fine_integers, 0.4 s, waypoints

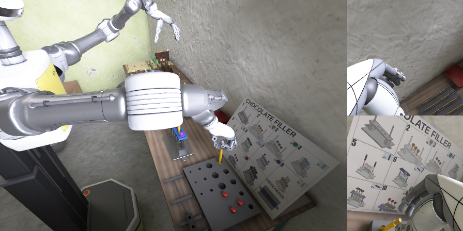R 720 -275 132, 0 0 -100, 88 -47 0, 22, tips 15 32 134, 25 70 135, 7 69 135, -11 43 71. L 656 250 472, 0 0 -100, -100 0 0, 104, tips 9 10 133, 25 -112 135, 6 -113 135, -11 -113 131. Base. Camera 371 -698 697, 24 76 -60, 94 -33 -4
72044,-27532,13188,26909,16159,52,2160,1548,3171,13386,2544,6967,13543,679,6936,13491,-1105,4326,7125,65596,25002,47240,22208,-22198,-31,10370,877,990,13309,2491,-11247,13484,647,-11254,13532,-1139,-11330,13127,0,0,0

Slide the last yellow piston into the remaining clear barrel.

72009,-27563,9523,26917,16151,55,2147,1563,3162,13386,2542,6970,13541,680,6904,13493,-1103,4329,7047,65601,25013,47235,22204,-22194,-26,10370,877,990,13310,2492,-11247,13484,647,-11254,13532,-1139,-11330,13127,-1,11,2
